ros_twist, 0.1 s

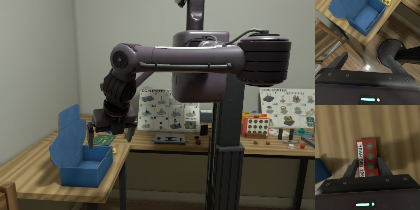R 475 -678 825, 41 -10 -91, -23 -97 0, 55. L 364 302 1045, 21 -45 -87, -90 -43 0, 110. Base. Camera 257 959 1304, -5 -97 -22, -100 5 1

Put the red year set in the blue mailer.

right_twist: {linear: {x: 0.039, y: 0.080, z: 0.164}, angular: {x: 0.00, y: 0.01, z: 0.26}}
right_gripper: {position: 0.046}
left_twist: {linear: {x: 0.000, y: 0.000, z: 0.000}, angular: {x: 0.00, y: 0.00, z: 0.00}}
left_gripper: {position: 0.110}
cmd_vel: {linear: {x: 0.000, y: 0.000}, angular: {z: 0.00}}
